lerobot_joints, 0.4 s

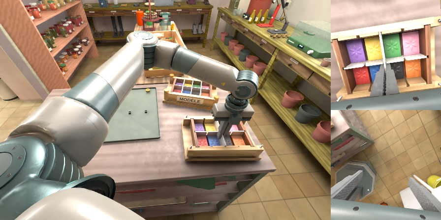R joints 101 74 -89 130 -80 97 -123, 432 -380 1031, 0 0 -100, 0 -100 0, 128. L joints 93 23 -100 106 -90 81 117, 557 55 913, 0 0 -100, 57 -82 0, 3. Torso joints 700. Base. Head 34 45. Camera 123 44 1428, 58 40 -71, 56 -83 0
{"right_j1.pos": 100.9, "right_j2.pos": 73.5, "right_j3.pos": -88.6, "right_j4.pos": 130.1, "right_j5.pos": -80.1, "right_j6.pos": 97.0, "right_j7.pos": -122.8, "right_grip.pos": 100, "left_j1.pos": 92.7, "left_j2.pos": 23.5, "left_j3.pos": -100.2, "left_j4.pos": 105.9, "left_j5.pos": -90.1, "left_j6.pos": 80.6, "left_j7.pos": 117.0, "left_grip.pos": 2, "t1.pos": 700.0, "forward.pos": 0.0, "left.pos": 0.0, "turn_left.pos": 0.0, "pan.pos": 34.3, "tilt.pos": 44.7}

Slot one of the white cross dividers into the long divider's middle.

{"right_j1.pos": 100.9, "right_j2.pos": 73.5, "right_j3.pos": -88.6, "right_j4.pos": 130.1, "right_j5.pos": -80.1, "right_j6.pos": 97.0, "right_j7.pos": -122.8, "right_grip.pos": 100, "left_j1.pos": 91.6, "left_j2.pos": 23.4, "left_j3.pos": -100.7, "left_j4.pos": 105.7, "left_j5.pos": -91.3, "left_j6.pos": 79.9, "left_j7.pos": 117.1, "left_grip.pos": 0, "t1.pos": 700.0, "forward.pos": -0.2, "left.pos": 0.1, "turn_left.pos": 0.0, "pan.pos": 34.3, "tilt.pos": 44.7}
